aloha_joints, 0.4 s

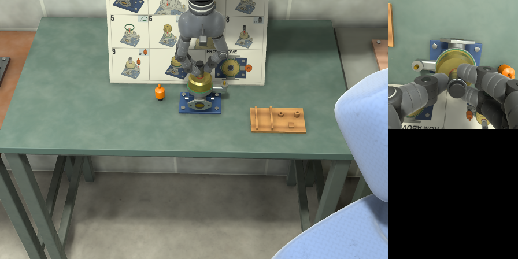R joints 117 11 -106 92 -79 26 97, 763 77 144, 0 0 -100, 30 95 0, 10, tips 0 -17 176, 15 13 177, -15 19 178. Torso joints 560. Base. Camera -232 378 1070, 64 -18 -75, -28 -96 -1
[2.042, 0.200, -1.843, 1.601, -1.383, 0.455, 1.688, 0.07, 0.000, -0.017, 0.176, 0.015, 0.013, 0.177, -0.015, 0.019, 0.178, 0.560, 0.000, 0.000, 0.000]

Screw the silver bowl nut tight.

[2.035, 0.200, -1.832, 1.598, -1.397, 0.446, 2.360, 0.00, 0.000, -0.004, 0.171, 0.015, 0.009, 0.175, -0.015, 0.007, 0.174, 0.560, 0.000, 0.000, 0.000]
